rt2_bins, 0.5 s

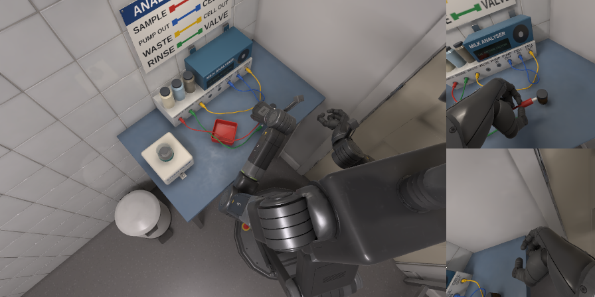R 359 -138 130, 87 31 -40, 26 -95 -18, 10, tips 17 30 106, 17 65 108, 7 44 74, -10 41 65, -22 39 59. L 434 51 63, 13 -31 -94, -89 -46 3, 0, tips 18 -35 106, 20 -53 107, 6 -44 70, -10 -40 62, -21 -40 56. Base. Camera -9 366 958, 36 -11 -93, -26 -96 1

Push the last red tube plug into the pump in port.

0 128 128 128 128 128 128 229 128 128 128 128 128 128 128 128 128 128 128 128 128 128 128 149 145 148 114 138 196 255 128 127 128 128 129 128 128 128 124 128 128 126 127 127 125 128 128 128
